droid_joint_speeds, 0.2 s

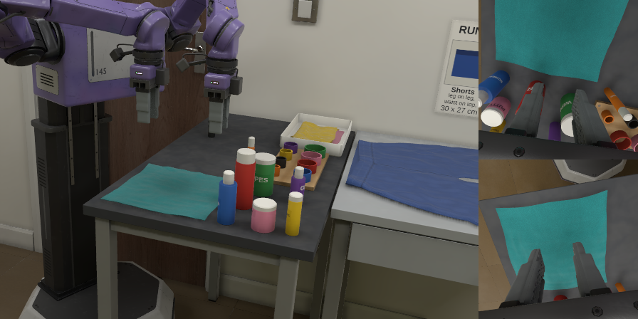R joints 125 41 69 125 -39 -93 79, 372 -101 173, 0 0 -100, -44 90 0, 37. L joints 135 -9 37 74 0 -78 92, 527 -24 172, 0 0 -100, -45 89 0, 37. Torso joints 696. Base. Camera 1315 -881 517, -60 72 -34, 75 66 7

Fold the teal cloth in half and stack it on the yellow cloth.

[0.00, -0.01, 0.00, -0.01, 0.00, 0.00, 0.00, 0.61, 0.00, 0.00, 0.00, 0.00, 0.00, 0.00, 0.00, 0.61, 0.000, 0.000, 0.000, -0.21]
